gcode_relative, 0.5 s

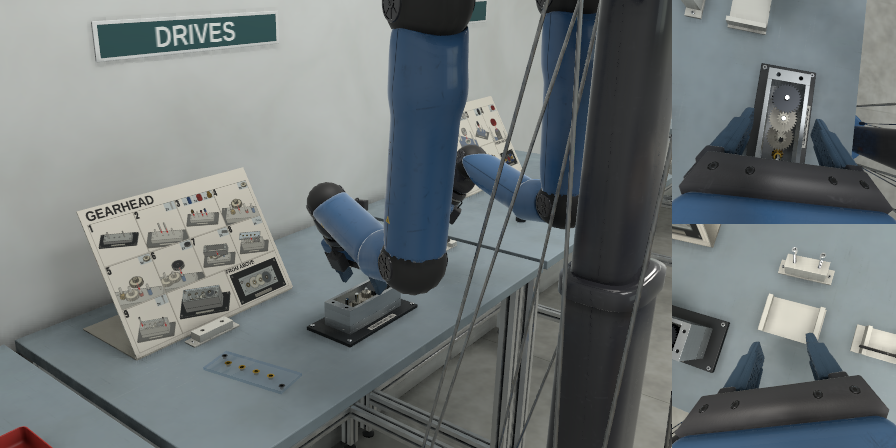R 429 -297 95, 45 22 -87, 44 -90 0, 60. L 388 -39 89, 0 -49 -87, -100 1 -1, 81. Base. Camera -438 994 677, 62 -71 -33, -76 -65 -1

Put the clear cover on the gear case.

T2 G91 G1 X5.7 Y93.2 Z16.6 A10.8 B-7.6 C-21.8 S84.5
